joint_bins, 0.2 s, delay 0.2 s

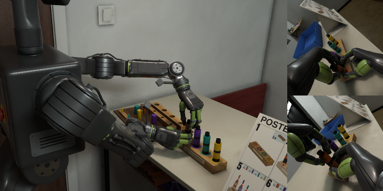R joints 45 -14 -77 48 147 97 5, 595 18 822, 96 0 -28, 0 -100 0, 17, tips 15 30 124, 22 62 124, 5 62 125, -10 43 56, -22 42 51. L joints 76 11 -76 44 105 -68 -62, 600 19 867, 0 -1 -100, -6 100 -1, 21, tips 16 -29 124, 25 -63 125, 6 -66 125, -10 -42 56, -22 -42 51. Torso joints 392. Base. Camera -164 -784 1405, 53 77 -36, 83 -56 2

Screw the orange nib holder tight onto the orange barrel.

128 128 128 128 128 128 128 5 128 128 128 128 128 128 128 128 128 128 128 128 128 128 128 134 144 108 170 89 162 226 75 128 128 128 128 127 128 128 128 128 128 128 130 128 129 129 128 128 128 128
